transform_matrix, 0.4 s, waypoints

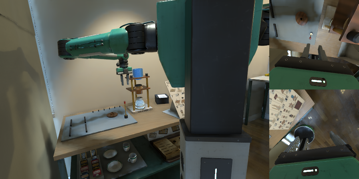R 479 -368 472, 0 0 -100, 0 -100 0, 110. L 435 410 277, -1 0 -100, 52 -85 0, 30. Base. Camera -578 164 461, 96 17 -22, 16 -98 -7
right matrix: 1.000 0.000 -0.002 0.479 0.000 -1.000 0.000 -0.368 -0.002 0.000 -1.000 0.472; gripper: 0.110
left matrix: 0.855 0.519 -0.005 0.435 0.519 -0.855 -0.001 0.410 -0.005 -0.002 -1.000 0.277; gripper: 0.030
base: 0.000 0.000 0.000

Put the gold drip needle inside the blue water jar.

right matrix: 1.000 0.000 -0.001 0.480 0.000 -1.000 0.000 -0.368 -0.001 0.000 -1.000 0.472
left matrix: 0.857 0.516 0.002 0.411 0.516 -0.857 0.000 0.422 0.001 0.001 -1.000 0.143
